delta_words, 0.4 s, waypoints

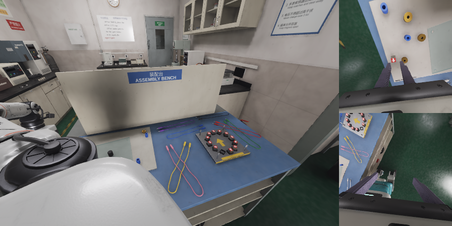R 311 51 -65, 0 100 0, 59 0 -81, 128. L -610 498 373, 5 98 -20, 98 -1 19, 33. Base. Head 54 32. Camera 576, 0 53 85, 100 0 0

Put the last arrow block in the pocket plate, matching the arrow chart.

R right 0 L left 8 down 43 away 3 tipleft 1 B500500500
